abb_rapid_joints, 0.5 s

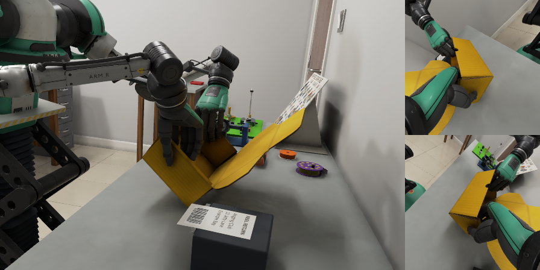R joints 69 47 -59 96 93 -74 -44, 508 -126 111, 0 -6 -100, 9 99 -6, 4, tips 16 41 122, 21 60 125, 4 61 124, -12 61 122, -28 58 109. L joints 57 26 -36 86 76 -95 -56, 525 92 111, 2 6 -100, 9 99 6, 3, tips 15 -42 121, 21 -60 124, 5 -61 125, -12 -61 122, -28 -61 109. Torso joints 213. Base. Camera 714 -755 344, -22 94 -26, 97 24 8
T_ROB_R: MoveAbsJ [69.0,46.8,-59.5,95.9,93.0,-74.2,-44.3], vmax, fine, tool0;
T_ROB_R: g_MoveTo 4.2;
T_ROB_R: Set_thumb [16.1,41.4,121.8];
T_ROB_R: Set_index [21.3,60.3,124.9];
T_ROB_R: Set_middle [4.2,60.8,124.2];
T_ROB_R: Set_ring [-12.0,60.7,121.8];
T_ROB_R: Set_little [-28.0,58.2,109.3];
T_ROB_L: MoveAbsJ [57.3,25.7,-36.1,86.1,75.7,-94.6,-55.5], vmax, fine, tool0;
T_ROB_L: g_MoveTo 3.3;
T_ROB_L: Set_thumb [15.2,-42.3,121.3];
T_ROB_L: Set_index [21.3,-60.4,124.4];
T_ROB_L: Set_middle [4.6,-60.7,124.7];
T_ROB_L: Set_ring [-12.0,-61.1,121.7];
T_ROB_L: Set_little [-27.6,-60.9,109.4];
Set_torso [212.9];
Set_base [0.0,0.0,0.0];

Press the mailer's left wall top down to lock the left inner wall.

T_ROB_R: MoveAbsJ [63.0,52.5,-60.7,106.1,83.0,-57.7,-48.9], vmax, fine, tool0;
T_ROB_R: g_MoveTo 0.0;
T_ROB_R: Set_thumb [17.0,48.5,119.3];
T_ROB_R: Set_index [20.3,51.3,122.0];
T_ROB_R: Set_middle [4.0,57.6,123.5];
T_ROB_R: Set_ring [-12.4,58.3,120.5];
T_ROB_R: Set_little [-28.0,57.7,109.2];
T_ROB_L: MoveAbsJ [42.3,33.4,-29.9,99.7,72.9,-77.2,-64.9], vmax, fine, tool0;
T_ROB_L: g_MoveTo 0.0;
T_ROB_L: Set_thumb [17.3,-48.3,120.0];
T_ROB_L: Set_index [20.8,-54.4,122.6];
T_ROB_L: Set_middle [4.4,-55.5,122.7];
T_ROB_L: Set_ring [-12.3,-58.8,120.4];
T_ROB_L: Set_little [-27.6,-58.9,109.4];
Set_base [-0.1,0.0,0.0];
